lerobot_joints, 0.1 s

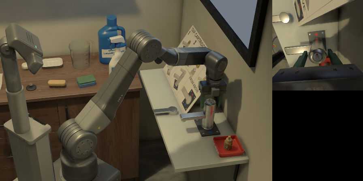R joints 18 52 56 0 73 116, 647 -255 996, 0 0 -100, 72 -69 0, 65. Torso joints 488. Base. Camera -775 -910 2183, 64 49 -59, 61 -79 1
{"j1.pos": 17.7, "j2.pos": 51.6, "j3.pos": 55.6, "j4.pos": 0.0, "j5.pos": 72.9, "j6.pos": 116.1, "grip.pos": 59, "t1.pos": 488.0, "forward.pos": 0.0, "left.pos": 0.0, "turn_left.pos": 0.0}

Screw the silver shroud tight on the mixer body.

{"j1.pos": 17.7, "j2.pos": 51.5, "j3.pos": 55.7, "j4.pos": 0.1, "j5.pos": 72.9, "j6.pos": 114.6, "grip.pos": 59, "t1.pos": 488.0, "forward.pos": 0.0, "left.pos": 0.0, "turn_left.pos": 0.0}
